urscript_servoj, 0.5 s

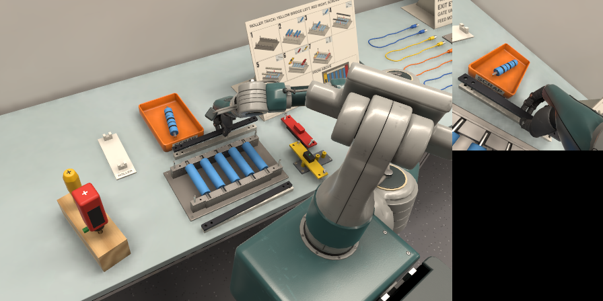R joints 79 62 -90 115 45 -69 72, 547 -220 48, 0 0 -100, 99 -17 0, 11, tips 15 34 125, 24 60 125, 6 60 125, -10 40 61, -21 40 54. Torso joints 681. Base. Camera -61 294 865, 50 -43 -75, -61 -79 6
servoj([1.3747, 1.0813, -1.5767, 2.0055, 0.7870, -1.1983, 1.2622])
rq_move(225)
set_thumb([0.015, 0.034, 0.125])
set_index([0.024, 0.060, 0.125])
set_middle([0.006, 0.060, 0.125])
set_ring([-0.010, 0.040, 0.061])
set_little([-0.021, 0.040, 0.054])
set_torso([0.681])
set_base([0.000, 0.000, 0.0000])

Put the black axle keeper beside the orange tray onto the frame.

servoj([1.4402, 1.0994, -1.5364, 2.1755, 0.8508, -1.3389, 1.3275])
rq_move(255)
set_thumb([0.016, 0.049, 0.120])
set_index([0.023, 0.052, 0.123])
set_middle([0.006, 0.053, 0.123])
set_ring([-0.010, 0.041, 0.057])
set_little([-0.021, 0.041, 0.051])
set_torso([0.685])
set_base([0.000, 0.000, -0.0004])
